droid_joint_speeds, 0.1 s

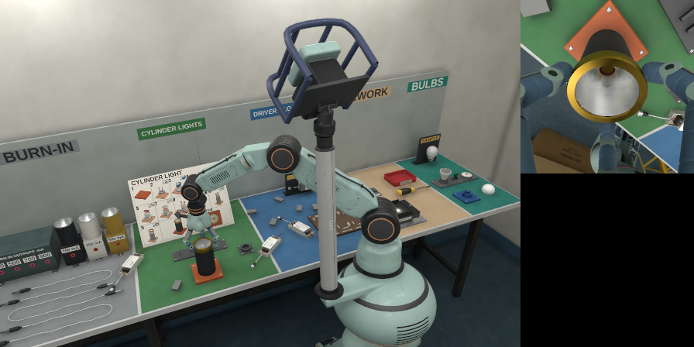R joints -61 46 71 -8 60 135, 292 542 148, 1 0 -100, 34 -94 0, 72, tips 0 -44 147, 38 23 146, -38 22 146. Torso joints 278. Base. Camera -864 642 1082, 83 -25 -49, -31 -95 -5

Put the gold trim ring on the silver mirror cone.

[0.00, -0.02, 0.05, -0.02, -0.06, 1.96, 0.59, 0.000, -0.012, 0.004, 0.018, 0.007, 0.005, -0.023, 0.006, 0.005, 0.000, 0.000, 0.000, 0.00]
